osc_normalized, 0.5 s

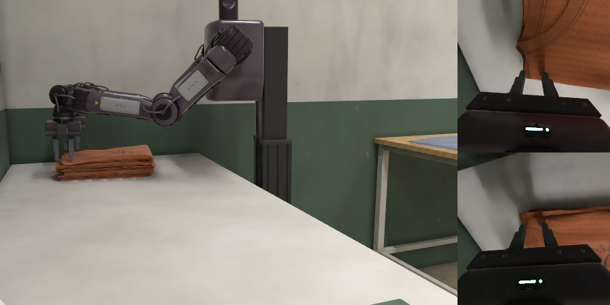R 657 -153 81, 4 1 -100, -100 -8 -4, 34. L 639 73 81, 4 0 -100, -100 -9 -4, 34. Base. Camera 307 1623 341, -15 -97 -16, -99 15 0

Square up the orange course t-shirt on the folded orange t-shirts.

[0.017, -0.021, -0.018, 0.003, 0.016, 0.000, 0.38, -0.001, 0.005, -0.023, 0.002, 0.016, 0.000, 0.38, 0.000, 0.000, 0.000]
